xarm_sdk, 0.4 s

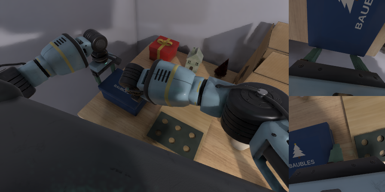R 474 148 865, 34 -9 -94, -22 -98 1, 0. L 528 376 857, 1 0 -100, -98 21 -1, 90. Base. Head 21 54. Camera 134 25 1385, 54 20 -81, 35 -94 0
right.set_servo_cartesian([474.3, 148.0, 864.6, 179.4, -20.3, -12.6])
right.set_gripper_position(0)
left.set_servo_cartesian([528.1, 375.9, 856.6, -179.6, 0.1, -102.4])
left.set_gripper_position(698)
base.move(0.0, 0.0, 0.0)
head.move(20.7, 54.5)

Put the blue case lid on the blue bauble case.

right.set_servo_cartesian([473.9, 151.4, 858.5, 180.0, -20.3, -12.5])
left.set_servo_cartesian([527.3, 371.9, 850.0, -179.6, 0.1, -102.3])
left.set_gripper_position(696)
base.move(0.1, 0.1, 0.0)
head.move(20.7, 54.6)
